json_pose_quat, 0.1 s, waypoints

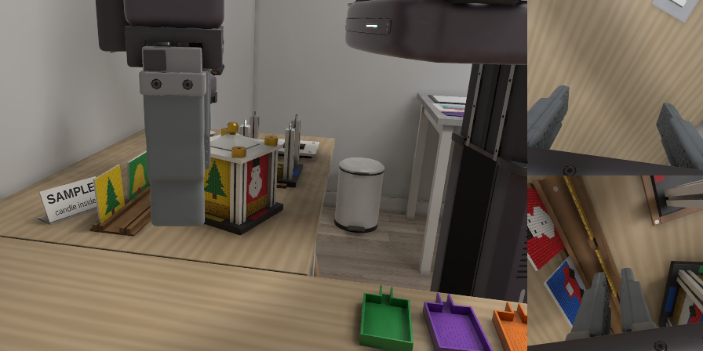R 439 -83 89, -1 0 -100, -91 41 1, 16. L 398 504 216, 0 0 -100, 0 100 0, 94. Base. Camera 372 800 314, -8 -94 -32, -100 8 3
{"right": {"position": [0.439, -0.083, 0.089], "rotation": [0.004, 0.544, -0.839, -0.004], "gripper": 0.016}, "left": {"position": [0.398, 0.504, 0.216], "rotation": [0.001, 0.000, -1.000, 0.001], "gripper": 0.094}, "base": [0.000, 0.000, 0.000]}

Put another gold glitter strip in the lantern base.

{"right": {"position": [0.451, -0.082, 0.075], "rotation": [0.000, 0.587, -0.809, -0.001]}}
